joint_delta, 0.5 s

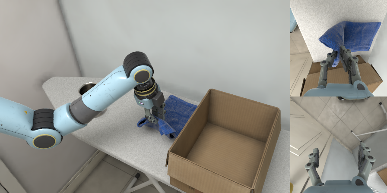R joints 30 0 86 0 -115 0, 516 -241 925, 0 0 -100, 0 100 0, 104. L joints 35 4 87 -2 -111 -53, 571 292 983, 18 10 -98, 75 63 20, 7. Torso joints 530. Camera 463 -265 1568, 11 75 -65, 97 -21 -9

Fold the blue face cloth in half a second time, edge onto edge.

L683574173600602464497
